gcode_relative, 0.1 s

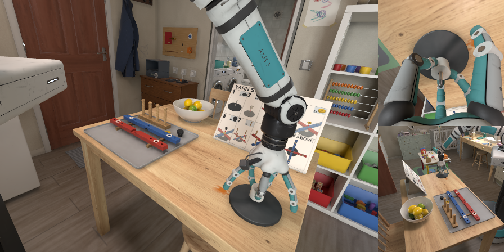R 701 1 808, -1 0 -100, 54 84 -1, 32, tips 0 -24 146, 89 -29 145, 14 19 146, -14 19 146, -89 -29 145. Base. Camera 394 -360 1175, 21 89 -40, 98 -19 8

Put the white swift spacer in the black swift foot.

G91 G1 X0.8 Y0.5 Z-0.9 A0.0 B0.0 C0.0 S16.7
